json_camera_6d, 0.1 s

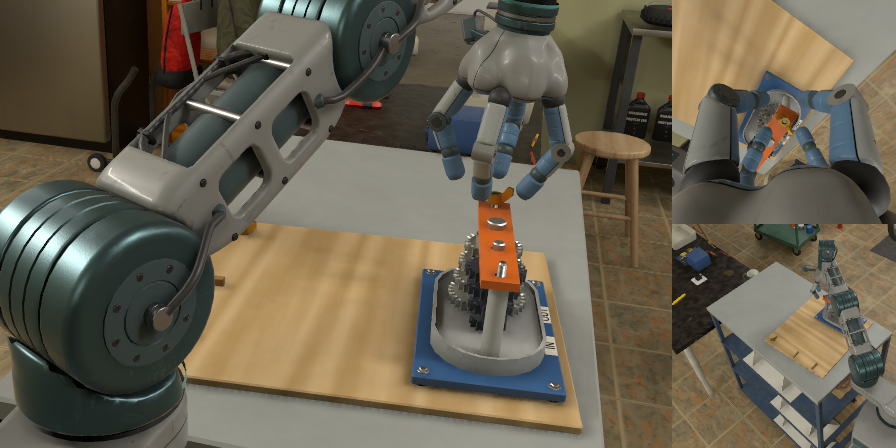R 169 -54 884, -12 90 42, 91 27 -32, 58, tips 0 -38 157, 38 0 157, 0 38 158, -38 0 158. Base. Camera 436, 5 -92 -39
{"arm": {"position": [0.169, -0.054, 0.884], "rotation": [0.401, -0.339, 0.851, 0.908, 0.272, -0.319], "gripper": 0.058, "thumb": [0.000, -0.038, 0.157], "index": [0.038, 0.000, 0.157], "middle": [0.000, 0.038, 0.158], "ring": [-0.038, 0.000, 0.158]}, "base": [0.000, 0.000, 0.000]}

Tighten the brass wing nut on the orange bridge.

{"arm": {"position": [0.157, -0.050, 0.874], "rotation": [0.261, -0.365, 0.894, 0.953, 0.245, -0.179], "gripper": 0.058, "thumb": [0.000, -0.038, 0.157], "index": [0.038, 0.000, 0.157], "middle": [0.000, 0.038, 0.158], "ring": [-0.038, 0.000, 0.158]}, "base": [0.000, 0.000, 0.000]}
